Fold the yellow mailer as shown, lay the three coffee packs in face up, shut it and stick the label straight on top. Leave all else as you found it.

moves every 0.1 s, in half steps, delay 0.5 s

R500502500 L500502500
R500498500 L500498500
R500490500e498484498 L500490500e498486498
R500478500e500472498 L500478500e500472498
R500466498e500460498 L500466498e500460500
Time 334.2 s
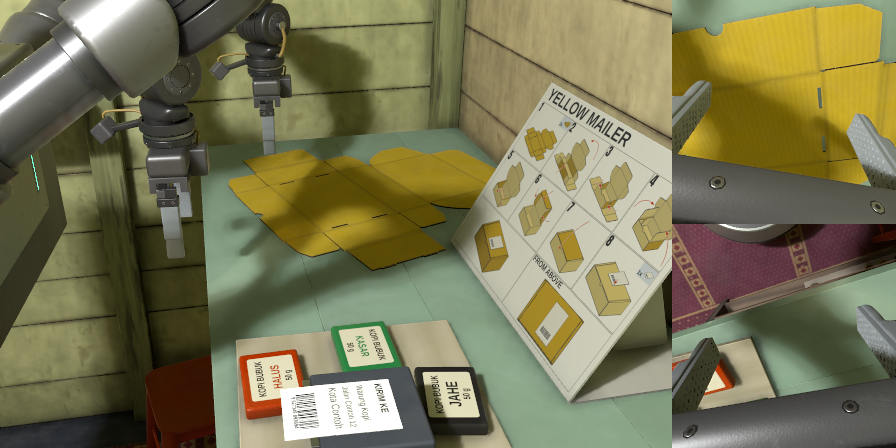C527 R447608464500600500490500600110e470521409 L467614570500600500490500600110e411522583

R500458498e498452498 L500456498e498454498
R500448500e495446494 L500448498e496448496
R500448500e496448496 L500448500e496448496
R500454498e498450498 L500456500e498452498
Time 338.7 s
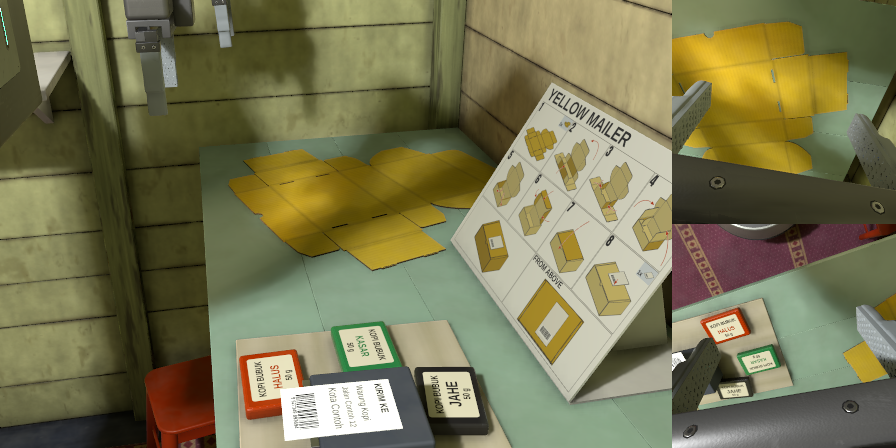C527 R447562464500600500490500600110e470475409 L448571588507600496490505599110e384483592

L488556463487522495500e482568516
L495556456487526495500e492566515
L503554449489528493500e503564512
L508550443489532493500e513564511
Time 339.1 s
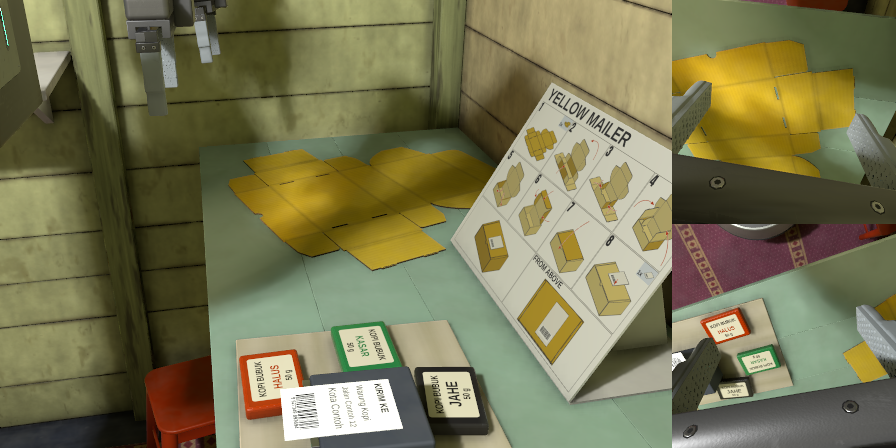C527 R447562464500600500490500600110e470475409 L440580588510599489497512599110e374494596

L514544438491534493500e521560510
L518540438493536493500e531556509
L521536435495540490500e539548506
L525528437495542490500e545542503
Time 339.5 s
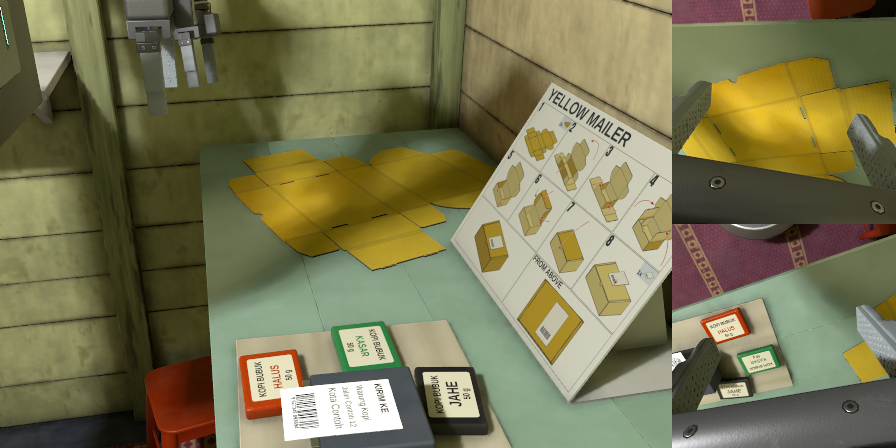C527 R447562464500600500490500600110e470475409 L437591581511597478513520597110e370508600

L526524439497544490500e549536503
Re498496500 L524518445501544490500e554526500
L525512449503544490500e556514500
Re498496498 L525506453505546489500e562504497
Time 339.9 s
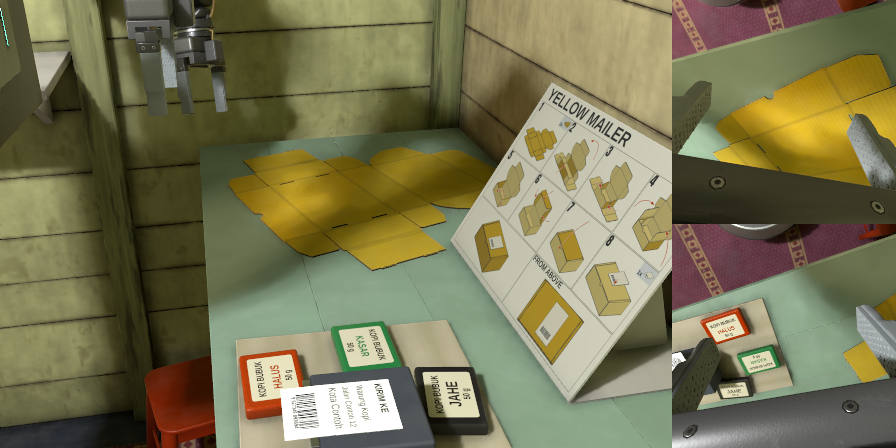C527 R447562464500600500490500600110e470475409 L440601569510595469537525589110e375521602

L522504461507544491500e560498496
Re496496498 L521500470509542491500e558488494
L518498478511540493500e556480494
L517494486513538493500e551474493
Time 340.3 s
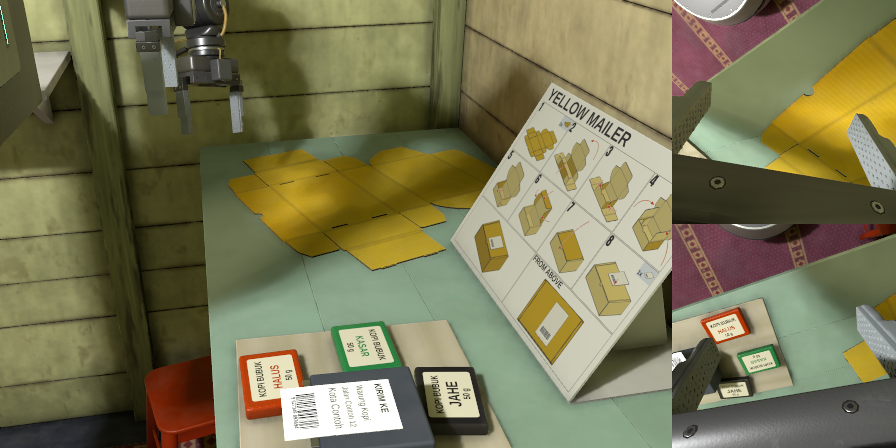C527 R448562464500600500490500600110e470475409 L445606557506593465564524573110e385528602

L515492492513536493500e545470491
L514490497513536495500e543468489
L512488503515532494500e539464488
L511486509515528494500e533462486
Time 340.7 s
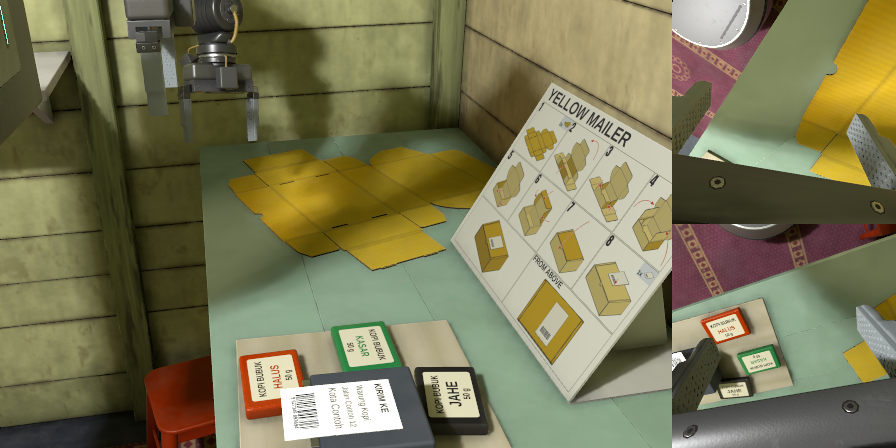C527 R448562464500600500490500600110e470475409 L449606548502595468585515550110e397528601

L511484511516526496500e531460489
L507486513516524496500e527462487
L506488515514522497500e519466488
L506486517512518497500e513468489
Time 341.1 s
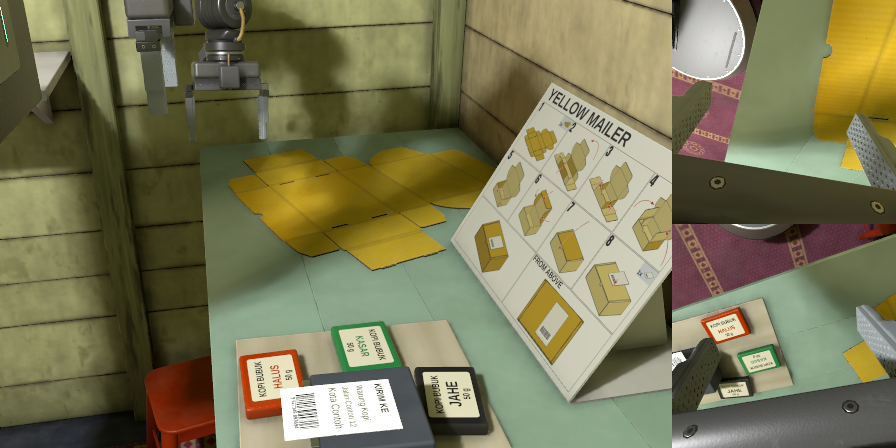C527 R447562464500600500490500600110e470474409 L453604546499597477596507526110e407523599

L506488515512514499500e513468491
L503488514510512499500e509470491
L503490512508512499500e505474493
L503492510506508499500
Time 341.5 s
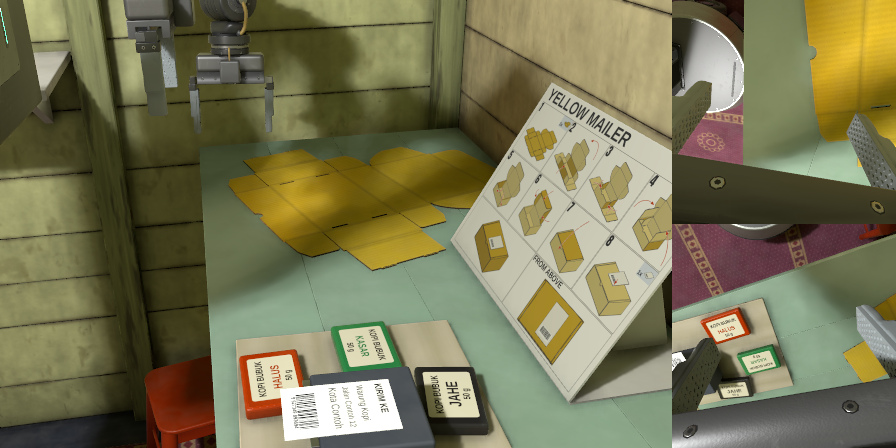C527 R447562464500600500490500600110e470475409 L455601549499599488600502508110e414515596

L503496508506504499500
L500500504504502500500
hold
hold
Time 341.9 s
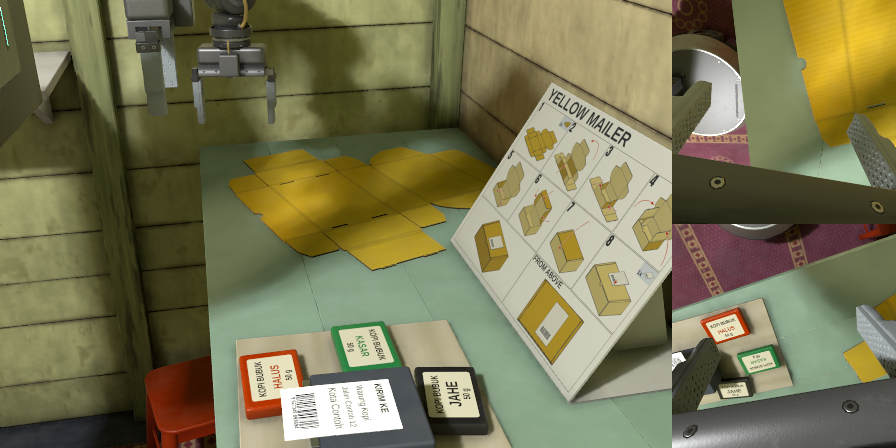C527 R447562464500600500490500600110e470475409 L456598552500600496600500496110e416509595

hold
hold
hold
hold
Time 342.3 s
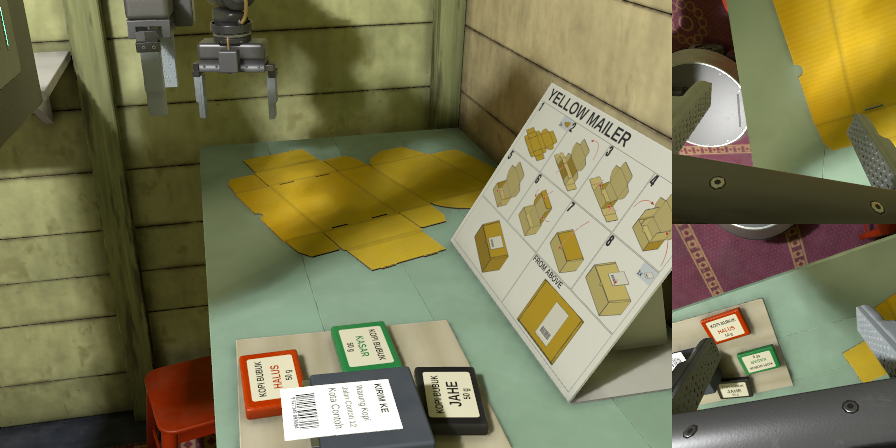C527 R447562464500600500490500600110e470475409 L456596554500600500600500492110e417507594

R510508497500518500460 L510504495500500500460
R519514494500536500460 L519506490500500500460
R527518493500548500460 L527508487500500500460
R529520491500554500460 L529508487500500500460
R531522491500558500465e508504485 L531508487500500500465
R533524490500562500500e504496483 L533508484
R537524490500568500500e508502483 L537508484
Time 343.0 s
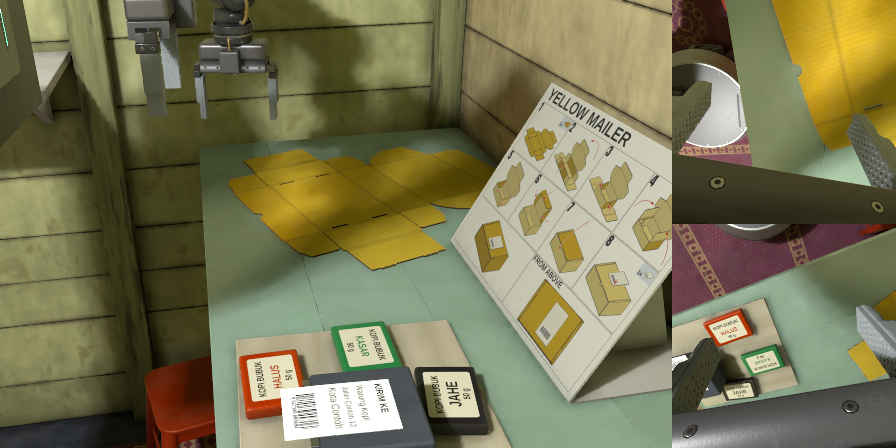C527 R449563464500600500498500600106e470475409 L457597553500600500600500492106e418507594

R541526488500572500500e516518484 L538510482
R543528487500576500500 L542510481
R547530485500580498500 L544510479
R547530487500582498500 L546510479e541492471
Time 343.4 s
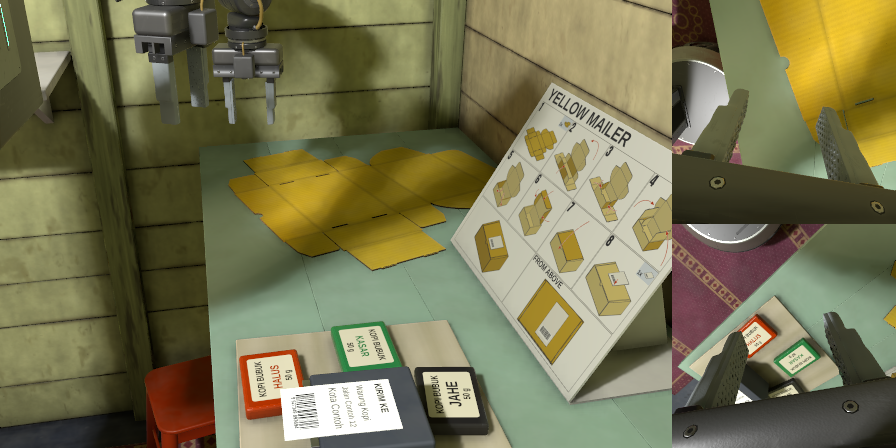C527 R455567462500600500536500593054e473478406 L463598550500600500600500492050e424507591

R547532485500584500500 L548510479e541490469
R551534485500586500500e510510481 L550512479
R555536484500590500500e508510483 L552512476
R557534486500592498500 L554512476
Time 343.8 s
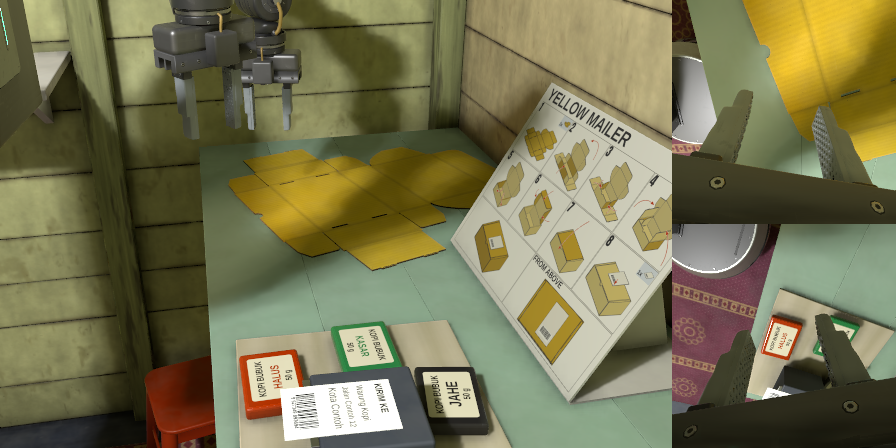C527 R463572460499600500579501562049e476482403 L472600547500600500600500492049e432506586

R555534484500592498500 L552512476
R557536484500592498500 L554512476
R557536484500594500500e516532480 L554512476
R557536484502594500500e509518489 L556512476
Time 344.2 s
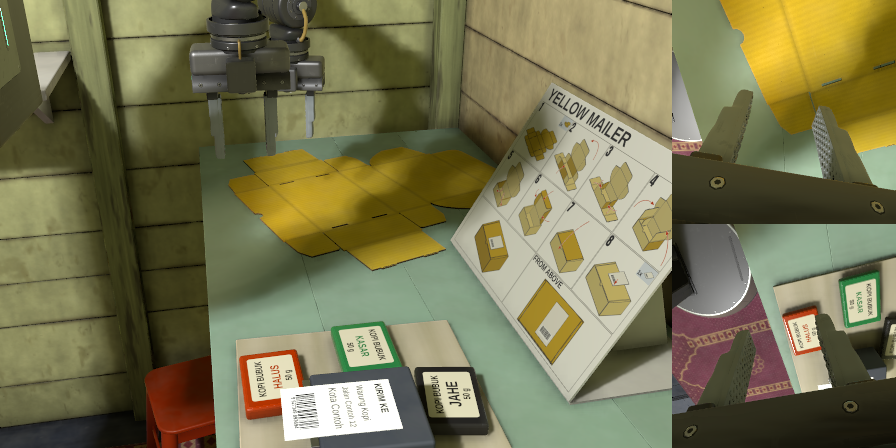C527 R474578456499600500600501506049e480488400 L482602542500600500600500492049e441505580

R555536484500594498500e507516489 L556512476
R555536484500594498500 L554512476
R555536484500592500500 L552512476
R555536484500592500500 L554512476
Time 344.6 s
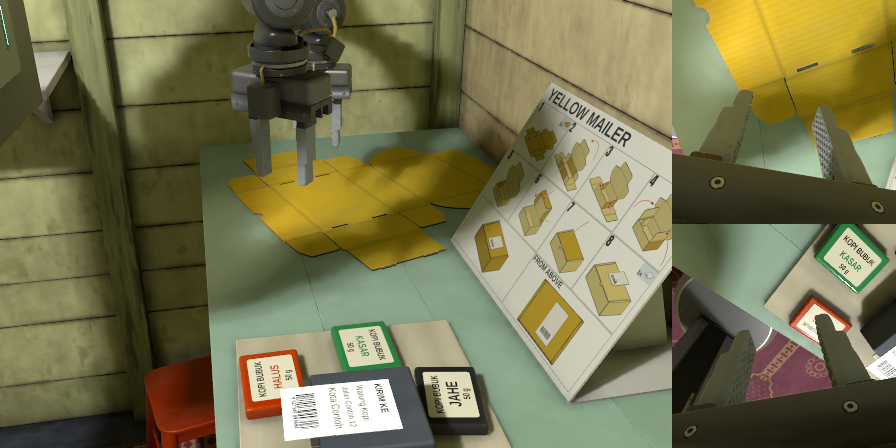C527 R485585453500600500582500443049e484495396 L493604537500600500600500492049e450507572

R555536484500590498500e506524499 L554512476
R553534486500588498500e502514504 L550512477
R549530487500586498500 L546510479
R547530487500584500500 L546510481
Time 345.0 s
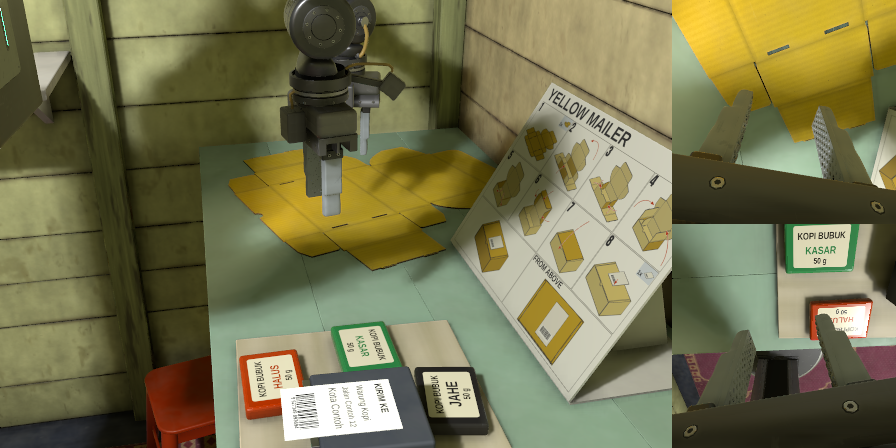C527 R497592450500600500528500404049e486501394 L504606532500600500600500492049e458509563

R547530487500582500500 L546510481
R543530487500578500500e502524504 L544510481
R541528490500574498500e499514512 L540510482
R539524490500570498500 L537510484
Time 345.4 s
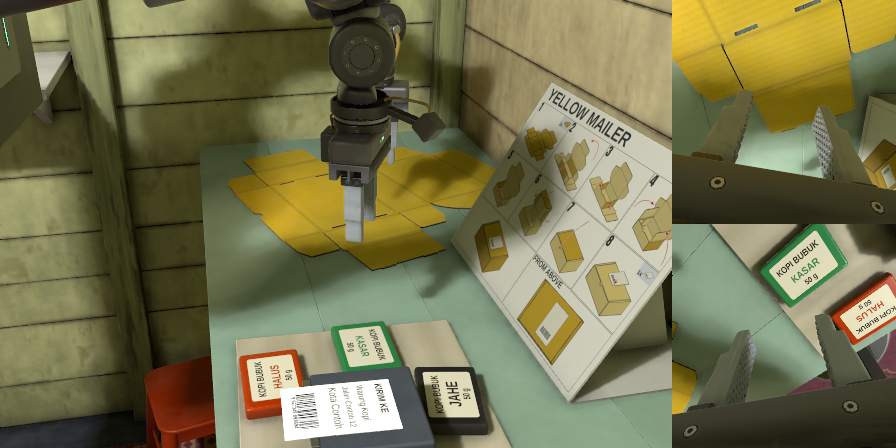C527 R508599447500600500465500406049e488507393 L515608527500600500600500492049e465512553

R533522492500564500500 L535508484
R531522491500560500500 L533508486
R531520491500556500500 L529508485
R527520491500550500500 L525506489
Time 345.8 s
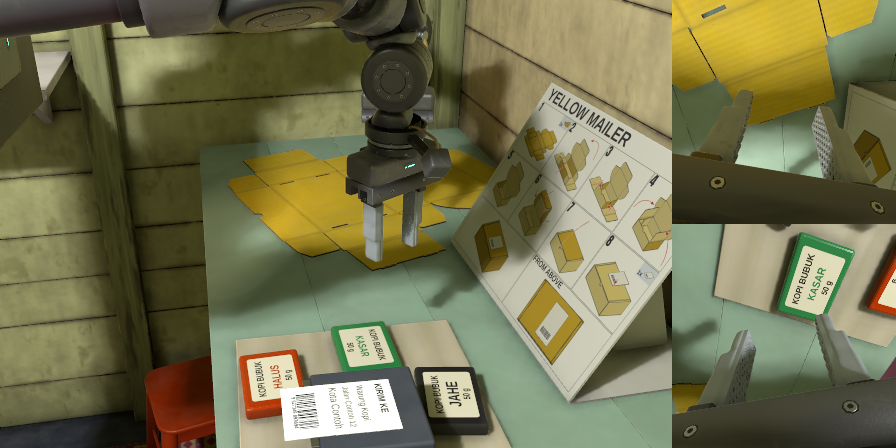C527 R517605444499600500419500441049e489515394 L524610523500600500600500492049e470515543

R522516496500542498500 L521506492
R512510497500526498500 L512504495
hold
hold
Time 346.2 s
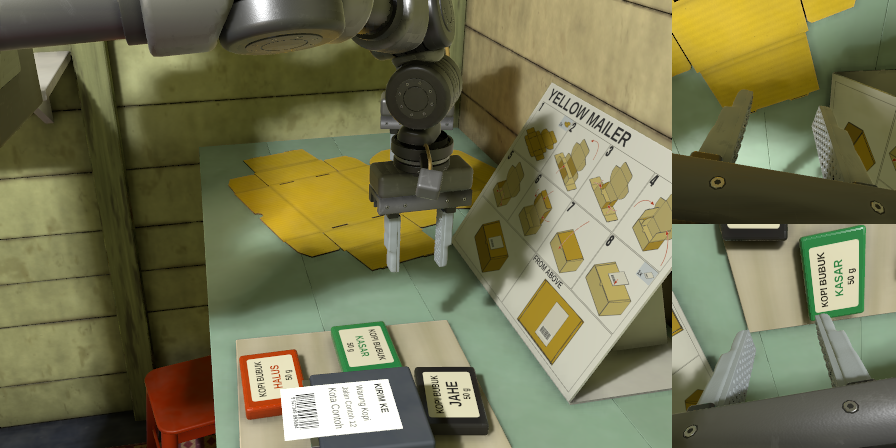C527 R525609442500600500401500483049e489520397 L531611520500600500600500492049e474519533

L500502500
hold
hold
hold
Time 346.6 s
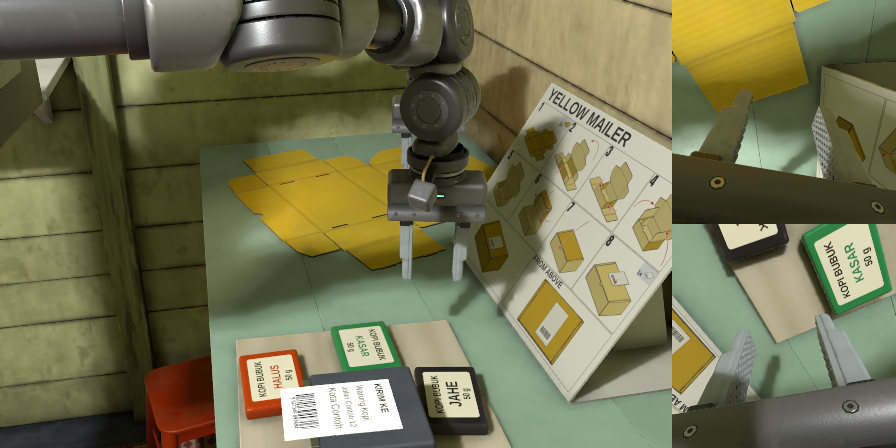C527 R528612441500600500400500508049e488525399 L535612519500600500600500492049e476522526

R500502500
R500504500
hold
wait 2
B500500503
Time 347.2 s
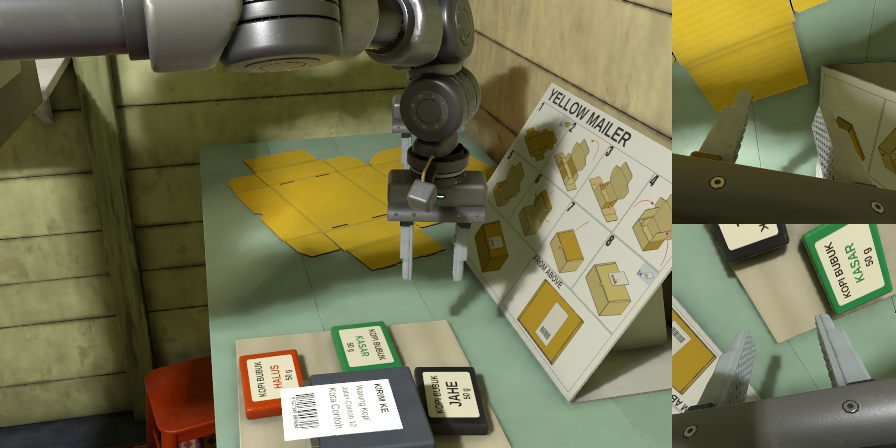C527 R528612441500600500400500508049e488525399 L535612519500600500600500492049e476522526

B502500513
B503500527
R500502504 L501502506 B505500542
R501502506 L499504508 B506500554
R499500506 B508500564
